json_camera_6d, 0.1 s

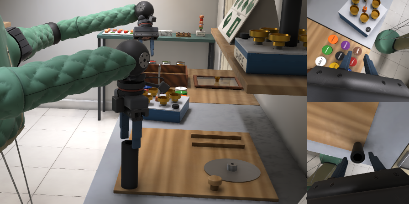R -59 93 1154, -3 96 27, 45 26 -86, 64. L -29 -221 2063, 6 97 -21, -98 2 -20, 37. Base. Camera 547, 3 -96 -27
{"right": {"position": [-0.059, 0.093, 1.154], "rotation": [0.894, -0.097, 0.437, 0.446, 0.259, -0.857], "gripper": 0.064}, "left": {"position": [-0.029, -0.221, 2.063], "rotation": [0.188, -0.222, -0.957, -0.980, 0.017, -0.196], "gripper": 0.037}, "base": [0.000, 0.000, 0.000]}

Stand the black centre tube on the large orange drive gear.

{"right": {"position": [-0.060, 0.111, 1.159], "rotation": [0.894, -0.098, 0.437, 0.447, 0.259, -0.856], "gripper": 0.064}, "left": {"position": [-0.029, -0.221, 2.063], "rotation": [0.188, -0.222, -0.957, -0.980, 0.017, -0.196], "gripper": 0.037}, "base": [0.000, 0.000, 0.000]}
